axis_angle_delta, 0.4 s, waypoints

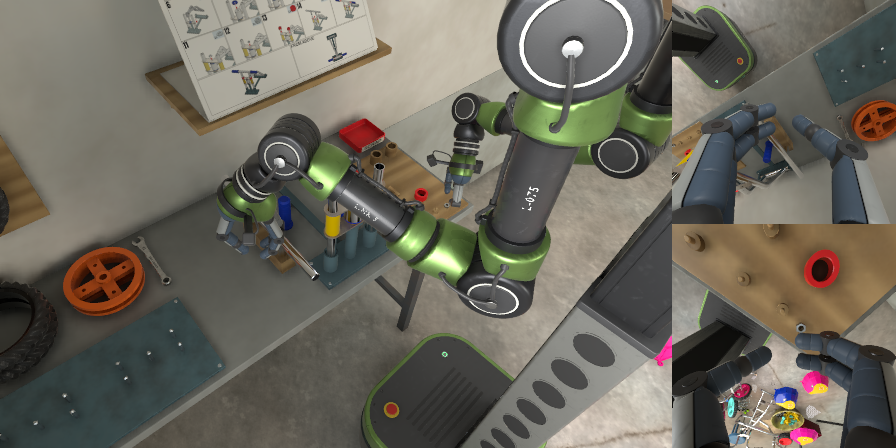R 319 -170 57, -1 1 -100, 62 -79 -1, 23, tips 0 -21 130, 12 19 131, -12 19 130. L 379 392 293, 0 0 -100, 65 76 -1, 17, tips 0 18 145, 12 -17 147, -12 -16 146. Base. Camera -62 656 960, 44 -46 -77, -69 -72 4

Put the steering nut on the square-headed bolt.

right position: 1.1 -2.4 -1.6; rotation: -0.96 -0.17 0.24 1.0; thumb: 0.0 0.0 0.0; index: 0.0 0.0 0.0; middle: 0.0 0.0 0.0
left position: 0.0 0.1 0.0; gripper: 1.8; thumb: 0.0 0.0 0.0; index: 0.0 0.0 -0.1; middle: 0.0 -0.1 0.0
base: 0.0 0.0 0.0
